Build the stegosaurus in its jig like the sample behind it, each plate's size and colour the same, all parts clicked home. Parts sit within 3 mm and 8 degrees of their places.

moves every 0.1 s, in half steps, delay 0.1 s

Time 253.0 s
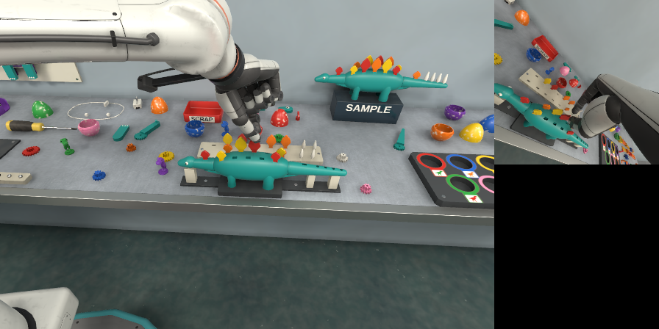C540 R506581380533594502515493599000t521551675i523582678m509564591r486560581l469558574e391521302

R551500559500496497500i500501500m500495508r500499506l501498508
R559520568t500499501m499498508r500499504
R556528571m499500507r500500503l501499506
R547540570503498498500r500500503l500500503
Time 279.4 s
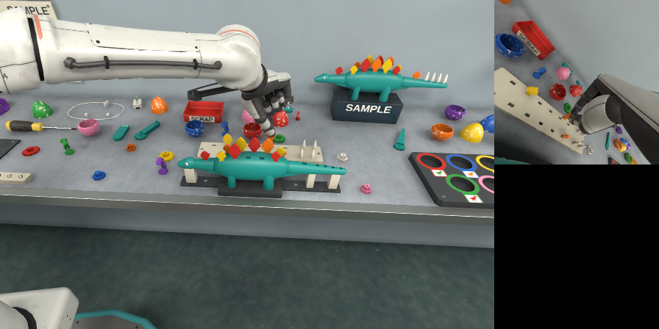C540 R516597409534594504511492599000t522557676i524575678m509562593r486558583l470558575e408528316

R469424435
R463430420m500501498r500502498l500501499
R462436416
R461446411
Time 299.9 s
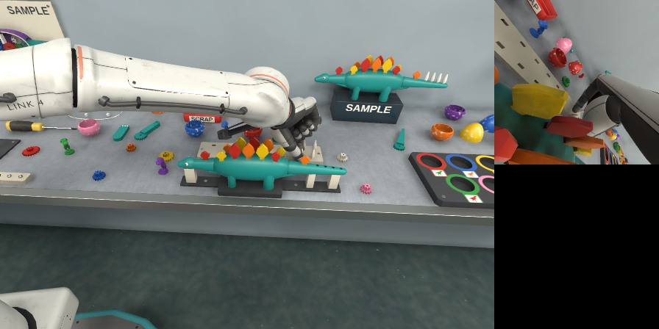C540 R535613399546589503510491599005t521547676i522586678m509562605r486557594l469555585e417532316

hold
Rt500504500i501493500
Rt500504500i501494500
Rt500504500i501497500
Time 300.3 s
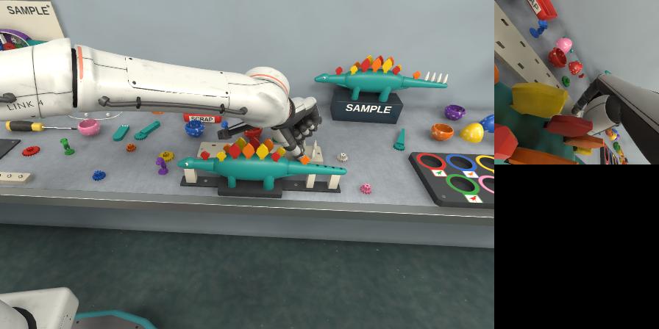C540 R535613399546589503510491599000t521551677i523579679m509562605r486557594l469555585e417532316

Rt500503499i500495498
Rt501508497i502489496m500500497r500501497l501501497
Rt501513495i502484494m500500495r500500496l501501496
Rt502515495r500500496
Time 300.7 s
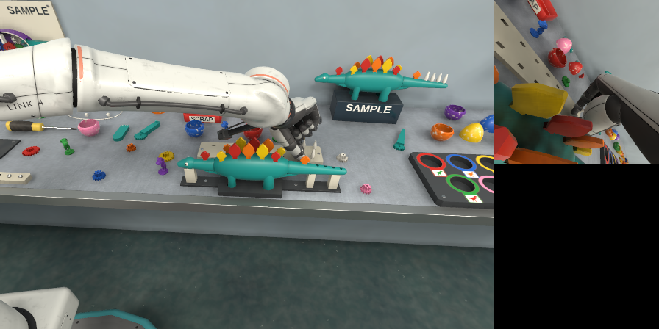C540 R535613399546589503510491599000t521552676i523577678m509562602r486557591l470556582e417532316

Ri503484494m500500495r500500496l501501496
Rm500500496r500500496
Rm500500496r500501496l501501497
Rm500500496r499501496l500501497
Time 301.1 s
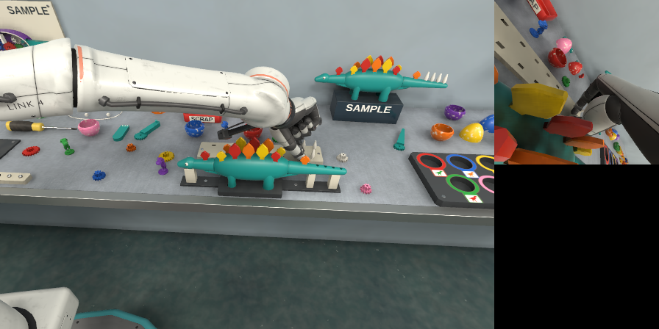C540 R535613399546589503510491599000t521552676i524577678m509562597r486557586l470557578e417532316

Rm500500496r499501496l500501497
Rm500500496r499501496l500501497
Rm500500496r500501497l500501497
hold
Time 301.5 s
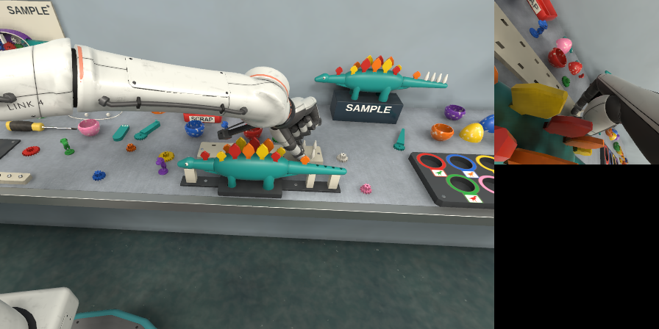C540 R535613399546589503510491599000t522552676i524577678m509562592r486558581l469559574e417532316

R497492500m500502498r500502498
R497478500
R500456497
R504434492
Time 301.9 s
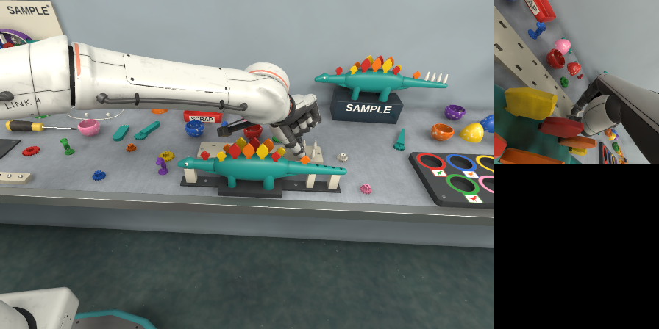C540 R535608399546589503510491599000t521552676i524577678m509564590r486560580l469559573e416532316

R518430478
R538438458
R550454441
R554462432
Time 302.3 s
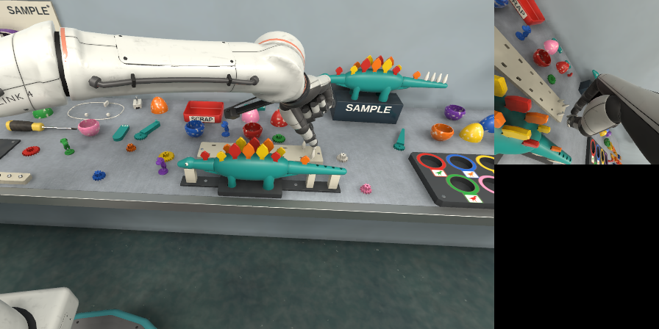C540 R543596391546589503510491599000t521552676i524577678m509564590r486560580l469559573e419533314

R549472426
R542486421
R531504433
R516524459
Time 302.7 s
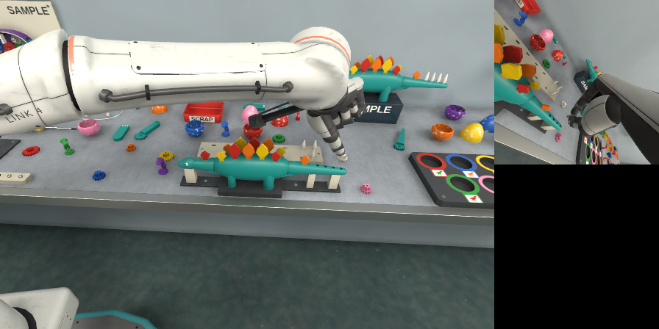C540 R552593375546589504510490599000t521552676i524577678m509564590r486560580l469559573e424535309

R503528485
R499516496499502498500
hold
hold
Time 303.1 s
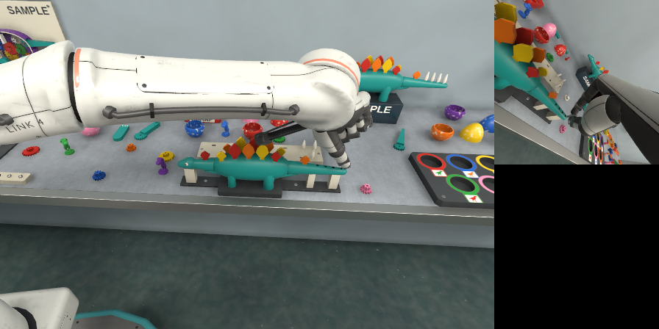C540 R553596373547588503511490599000t521552676i524577678m509564590r486560580l469559573e424535309

hold
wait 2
Rt503515496i502485495m500500499r499501499
hold
hold
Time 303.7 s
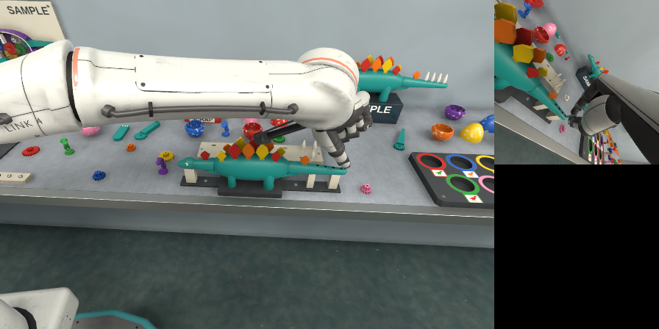C540 R553596373547588503511491599000t522552676i523577678m509564589r486560579l469559573e424535309

hold
R497498502498500501500
R497500505497500500500
R497504505497500500500
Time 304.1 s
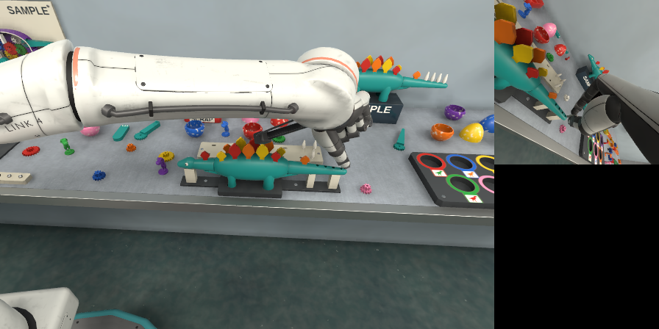C540 R553596373546589503511492599000t522553677i523577679m509564589r485560579l469559573e424535309

R498506501
R499506498
R497506500
R497504500
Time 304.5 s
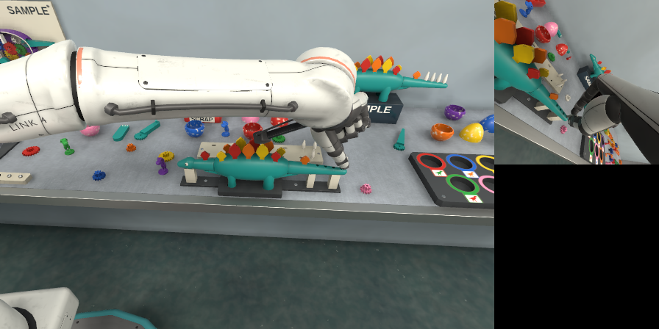C540 R553598374546589502511493599000t522553677i523577679m509564589r485560579l469559573e425535309

R498504501
hold
hold
R499498498
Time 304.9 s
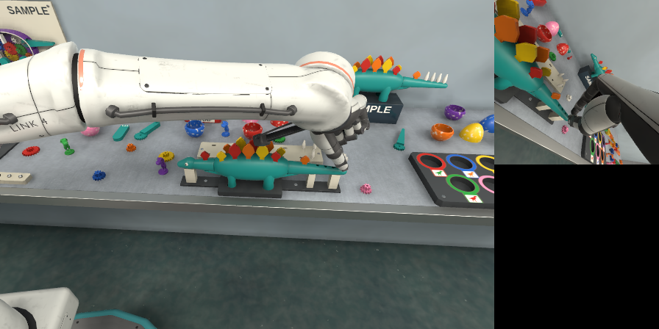C540 R553599374546589502511493599000t522553677i523577679m509564589r485560579l469559573e425535310

hold
hold
hold
R497500500
R497504500
